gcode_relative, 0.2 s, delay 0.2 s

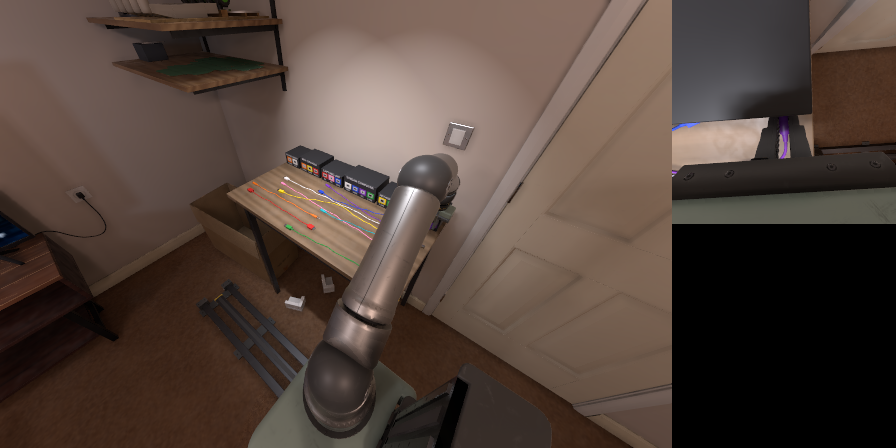R 76 -664 44, 0 -17 -99, -100 1 0, 11. Base. Camera -17 87 684, 44 -56 -70, -79 -61 0

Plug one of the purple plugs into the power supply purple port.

G91 G1 X0.3 Y-4.3 Z0.1 A0.0 B0.0 C0.0 S0.0
